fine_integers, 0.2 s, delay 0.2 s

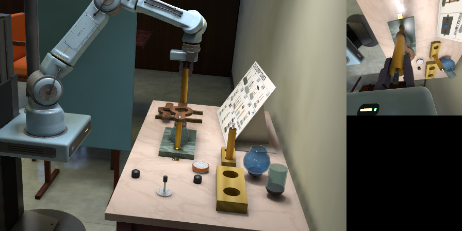R 594 113 267, 0 0 -100, 100 5 0, 25. Camera 671 -1547 702, -7 94 -35, 99 10 7
59366,11334,26720,21618,22789,-26,2466

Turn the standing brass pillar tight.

58936,10399,26611,29733,10152,-27,0
